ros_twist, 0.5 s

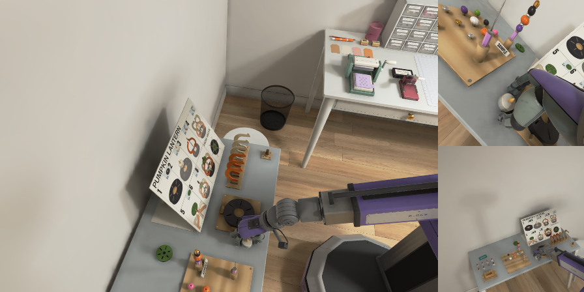R 668 -55 19, -1 0 -100, 100 -8 -1, 52, tips 15 14 122, 24 81 123, 6 81 123, -9 32 79, -18 32 70. Base. Camera 803 346 1070, -5 -62 -78, -100 7 1

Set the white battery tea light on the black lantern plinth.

twist: {linear: {x: -0.001, y: 0.002, z: 0.001}, angular: {x: 0.00, y: 0.00, z: 0.00}}
gripper: {position: 0.032}
thumb: {thumb_x: 0.000, thumb_y: 0.021, thumb_z: 0.000}
index: {index_x: 0.000, index_y: -0.017, index_z: 0.000}
middle: {middle_x: 0.000, middle_y: -0.020, middle_z: 0.000}
ring: {ring_x: 0.000, ring_y: 0.000, ring_z: 0.000}
little: {little_x: 0.000, little_y: 0.000, little_z: 0.000}
cmd_vel: {linear: {x: 0.000, y: 0.000}, angular: {z: 0.000}}
